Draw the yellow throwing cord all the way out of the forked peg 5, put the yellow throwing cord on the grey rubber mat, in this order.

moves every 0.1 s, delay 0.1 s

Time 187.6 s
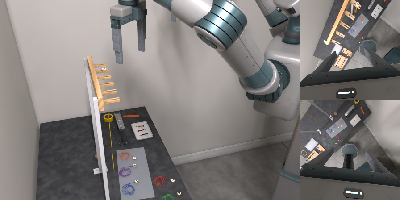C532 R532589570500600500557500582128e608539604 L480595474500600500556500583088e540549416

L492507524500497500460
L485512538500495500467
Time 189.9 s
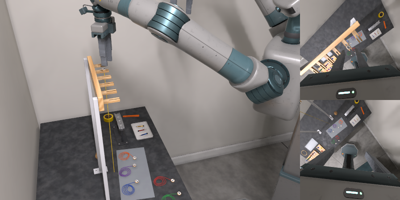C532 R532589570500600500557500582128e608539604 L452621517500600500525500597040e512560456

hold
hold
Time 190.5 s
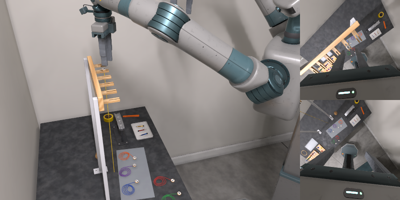C532 R532589570500600500557500582128e608539604 L451622517500600500525500597040e511561456

L493519498
L496514499
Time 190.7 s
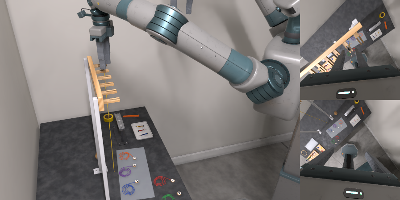C532 R532589570500600500557500582128e608539604 L449626517500600499524500597040e510563457

L499509500
L502504500
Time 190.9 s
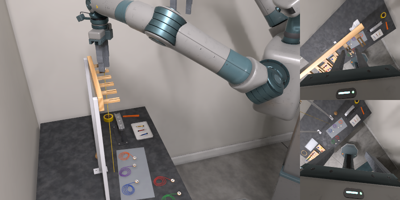C532 R532589570500600500557500582128e608539604 L448628517500600499524501597040e510563457

hold
hold
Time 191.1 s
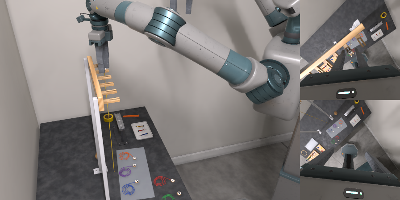C532 R532589570500600500557500582128e609539604 L449629517500600499524501597040e509564456

L502499500500500500471
hold
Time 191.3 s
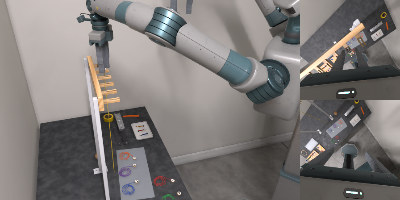C532 R532589570500600500557500582128e609539604 L449629517500600499524501597040e509564456

hold
hold
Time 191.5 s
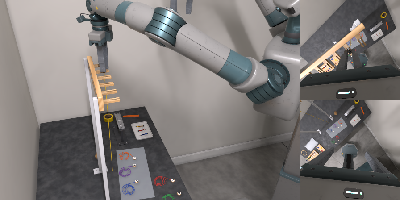C532 R532589570500600500557500582128e609539604 L449629517500600499524501597019e509564456

L503498501
L508496502
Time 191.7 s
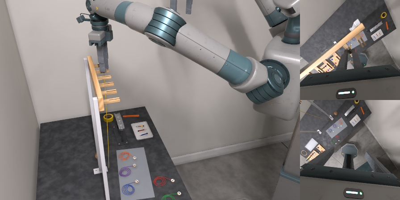C532 R532589570500600500557500582128e608539604 L449629517500600499524501597019e509564456

L515494504
L523494504e501500492
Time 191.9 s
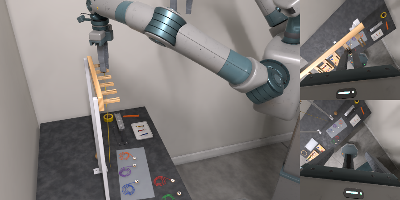C532 R532589570500600500557500582128e608539604 L450628517500600499524501597019e510563456

L529495502e500503485
L532497497e501503480
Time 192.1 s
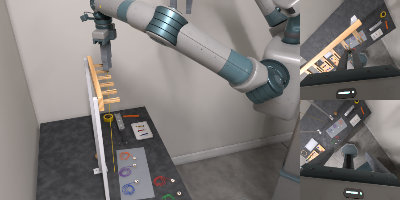C532 R532589570500600500557500582128e609539604 L454628518500600499524501597019e510563453

L534497491
L539498482
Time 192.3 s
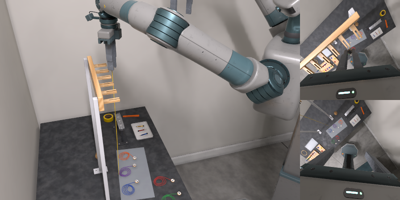C532 R532589570500600500557500582128e609539604 L458627517499600499524501597019e511563451

L545498474
L550499466
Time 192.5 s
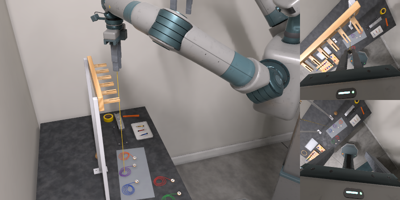C532 R532589570500600500557500582128e608539604 L466627513499600499524501597019e514562442

L551499463
L546499470
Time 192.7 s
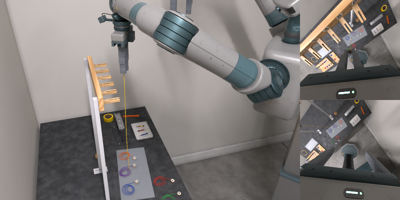C532 R532589570500600500557500582128e608539604 L474627507499600500524501597019e517562433

L539499479
L534500481
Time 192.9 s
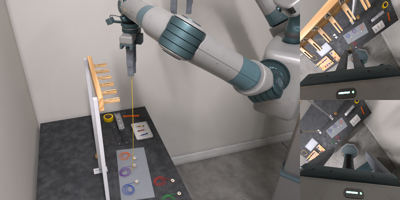C532 R532589569500600500557500582128e608539604 L480627503499600500524500597019e519562429

L532500477
L533499467500500499500
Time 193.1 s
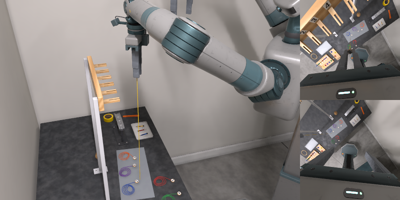C532 R532589570500600500557500582128e608539604 L486628499499600500524501597019e522563422

L532499460
L524499467
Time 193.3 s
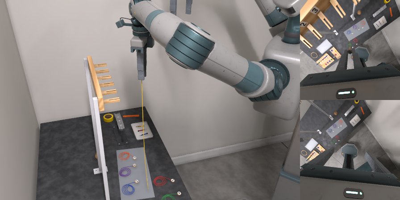C532 R532589570500600500557500582128e608539604 L491628493500600500524500597019e525566414

hold
R502499501
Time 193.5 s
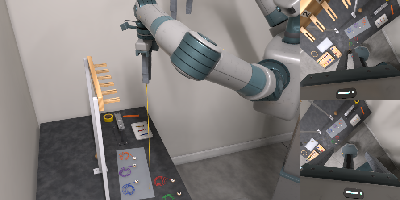C532 R532589569500600500557500582128e608539604 L494627488500600501524500597019e526568410

hold
hold
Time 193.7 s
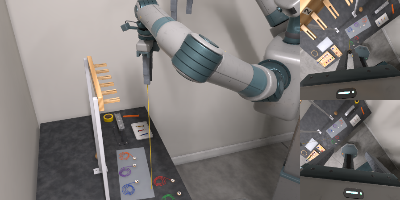C532 R532589569500600500556500583128e608539604 L494628488500600500524500597019e526568410

hold
hold
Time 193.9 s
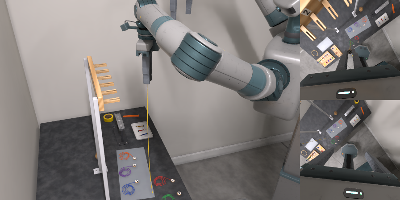C532 R532589570500600500557500582128e608539605 L494628489500600499524500597019e526568410

hold
L503498497
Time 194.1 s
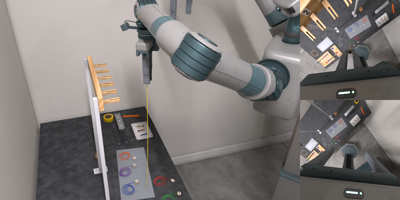C532 R532589570500600500557500582128e608539604 L494628488500600500524500597019e526568410

hold
hold
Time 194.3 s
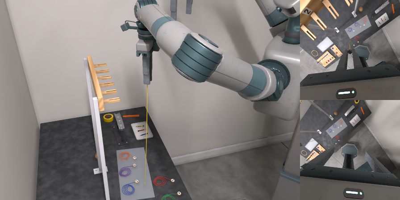C532 R532589569500600500556500583128e608539604 L494627488500600500523500597019e527568410

hold
L502499500
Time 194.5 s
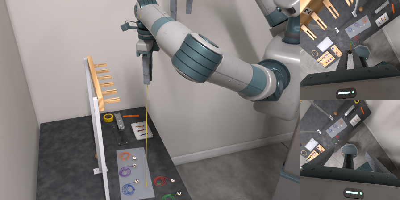C532 R532589570500600500556500583128e608539604 L494627488500600500524500597019e527568410

L502499500
hold
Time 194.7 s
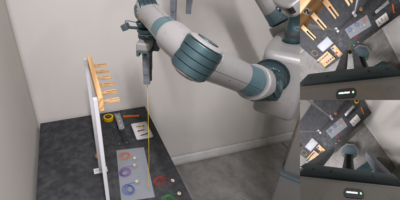C532 R532589570500600500557500582128e608539604 L494627488500600500524500597019e527568410

hold
hold
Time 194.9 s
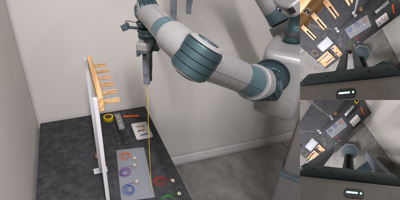C532 R532589570500600500557500582128e608539604 L494627488500600500524500597019e527568410

hold
hold
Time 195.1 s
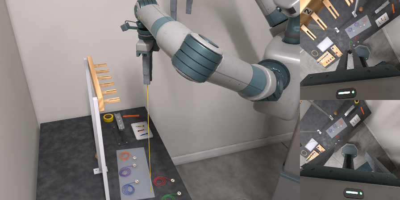C532 R532589570500600500557500582128e608539604 L494627488500600500524500597019e527568410

hold
hold
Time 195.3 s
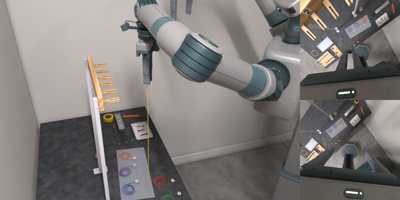C532 R532589570500600500557500582128e608539604 L494627488500600500524500597019e527568410

hold
hold
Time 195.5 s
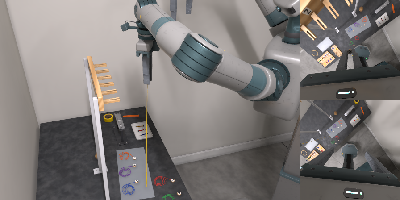C532 R532589570500600500557500582128e608539604 L494627488500600500524500597019e527568410

hold
hold
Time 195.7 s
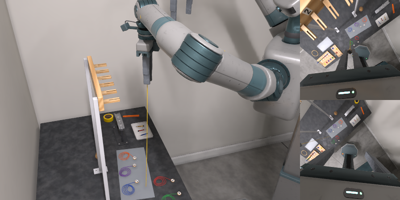C532 R532589570500600500557500582128e608539604 L494627488500600500524500597019e527568410

hold
hold
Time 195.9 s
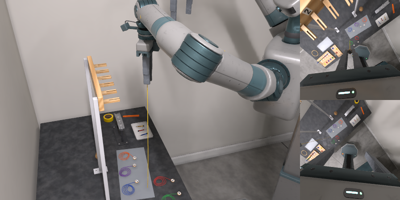C532 R532589570500600500557500582128e608539604 L494627488500600500524500597019e527568410

hold
hold
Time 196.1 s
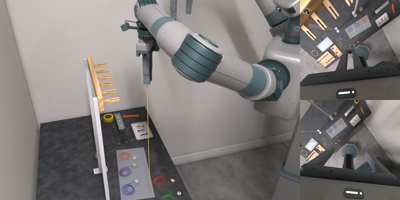C532 R532589570500600500557500582128e608539604 L494627488500600500524500597019e527568410

hold
hold
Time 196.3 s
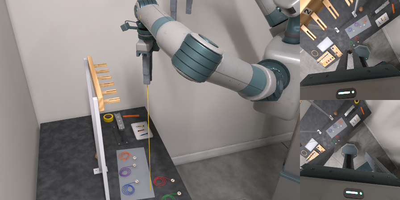C532 R532589570500600500557500582128e608539604 L494627488500600500524500597019e527568410

hold
hold
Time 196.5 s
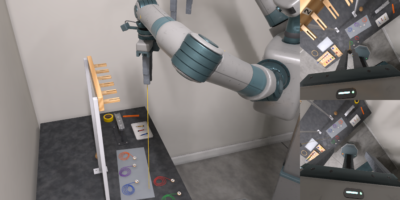C532 R532589570500600500557500582128e608539604 L494627488500600500524500597019e527568410

hold
hold
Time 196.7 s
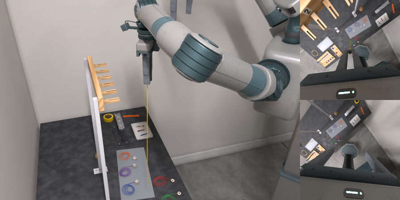C532 R532589570500600500557500582128e608539604 L494627488500600500524500597019e527568410

hold
hold
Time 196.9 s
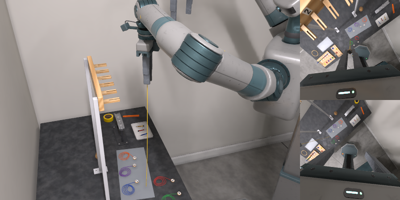C532 R532589570500600500557500582128e608539604 L494627488500600500524500597019e527568410

hold
hold
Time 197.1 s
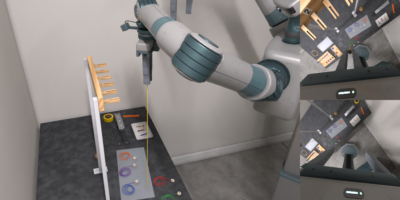C532 R532589570500600500557500582128e608539604 L494627488500600500524500597019e527568410

hold
hold
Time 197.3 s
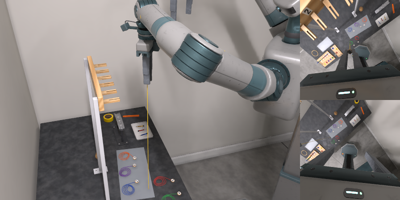C532 R532589570500600500557500582128e608539604 L494627488500600500524500597019e527568410

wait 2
R502501500 L502498500
R502504500e497506499 Le500502502
R502506500e497510498 Le501504503
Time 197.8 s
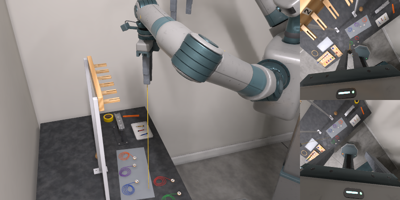C532 R532590570500600500557500582128e608540604 L494627488500600500524500597019e527568410

R503509500e497513498 Le501506504
R503511500e497514498 Le502507504
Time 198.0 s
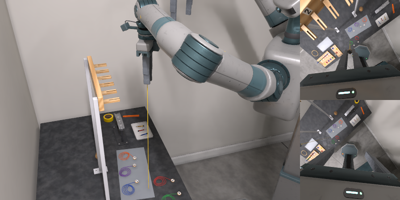C532 R532591570500600500557500582128e608541604 L494627487500600500524500597019e527569410

R502513500e497516499 Le502508505
R502515501e497518499 Le502509505
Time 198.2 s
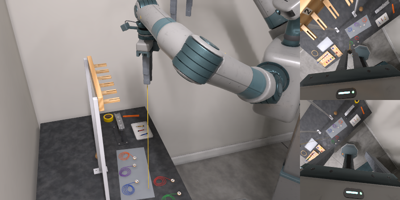C532 R532593570500600500557500583128e608544604 L494627488500600500523500597019e528570410

R502517501e497521499 Le502511506
R502520501e497523499 Le503512506
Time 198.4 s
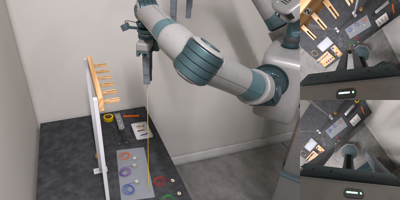C532 R532596570500600500557500583128e608547604 L494627487500600500523500597019e528572411

R502522501e497525499 Le503513506
R502523500e497526499 Le504513507
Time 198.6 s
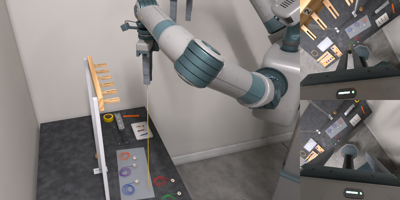C532 R532599570500600500557500583128e608550604 L494627488500600500524500597019e529574411

R502525500e497527499 L502498501e504514508
R503526500e497528499 Le504515508
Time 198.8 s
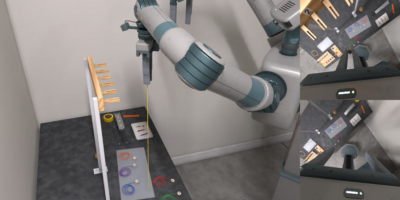C532 R532602570500600500557500582128e608553604 L494627488500600500524500597019e529575412

R503527500e497529500 Le504516509
R502527500e497529500 Le504515509
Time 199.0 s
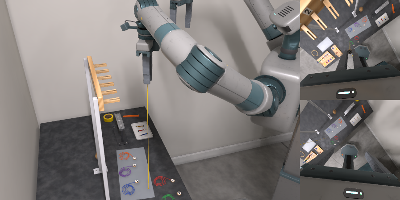C532 R532608570500600500557500582128e608559604 L494627488500600500524500597019e531579414

R502528500e497529500 L502498500e504515509
R502529501e497529500 Le504515509
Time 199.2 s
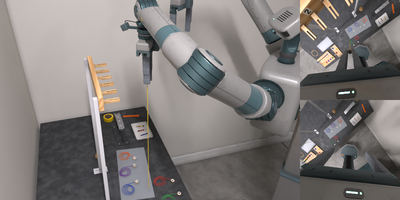C532 R532613570500600500557500582128e608564605 L494627488500600500524500597019e532582415

R502529501e497529500 Le504515510
R502529501e497529501 Le504515510
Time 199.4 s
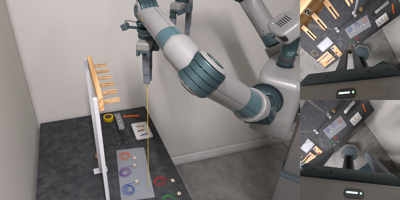C532 R532617570500600500557500582128e608566605 L494627488500600500524500597019e532583415

R502527500e497528500 Le503515510
R502526500e497527500 Le503515511
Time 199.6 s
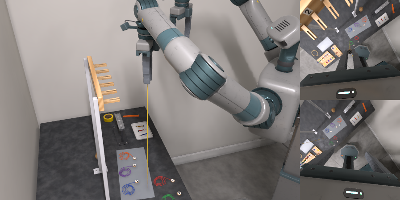C532 R532623570500600500557500582128e608573605 L494627488500600500523500597019e533587417

R502525500e497527499 Le503515511
R502525500e498527499 Le503515511
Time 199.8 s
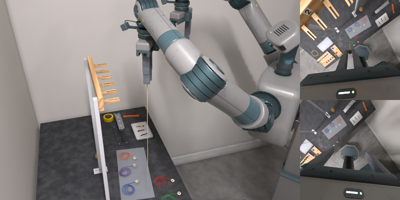C532 R532627570500600500557500582128e608577605 L494627488500600500524500597019e534589419

R502524500e498527499 Le504515512
R502522501e498527498 Le504515512
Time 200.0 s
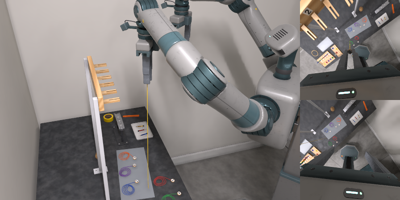C532 R532631570500600500557500582128e608579605 L494627488500600500524500597019e535590420

R502521501e498527498 L502500500e503516513
R502519500e498526497 Le503515513
